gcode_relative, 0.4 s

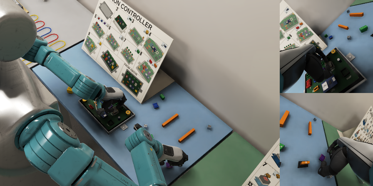R 398 -301 819, 2 -1 -100, 80 -60 3, 23, tips 16 21 106, 17 73 107, 6 43 75. L 397 6 828, -1 -2 -100, -100 1 1, 4, tips 17 -32 107, 20 -57 109, 6 -45 63. Base. Camera -58 -648 1917, 42 47 -78, 76 -65 1

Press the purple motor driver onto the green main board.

T2 G91 G1 X0.0 Y-0.3 Z-4.7 A-0.2 B-0.6 C0.4 S0.0
